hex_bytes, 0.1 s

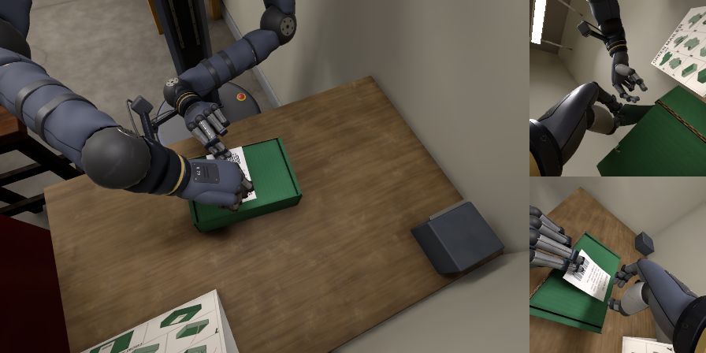R -52 496 175, 5 100 -6, 98 -3 20, 29, tips 15 25 125, 24 69 125, 6 69 125, -10 40 66, -22 39 60. L -60 517 270, 67 30 -68, -2 92 39, 0, tips 15 -39 123, 23 -50 125, 7 -49 125, -10 -43 56, -22 -42 51. Base. Camera 631, 4 92 39, 100 -5 0

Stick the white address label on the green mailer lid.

80D857858800800800B308008008008008008008008008008008008008008008007FF812800800800800FFF800800800800800800800800800800800800800800800800800800
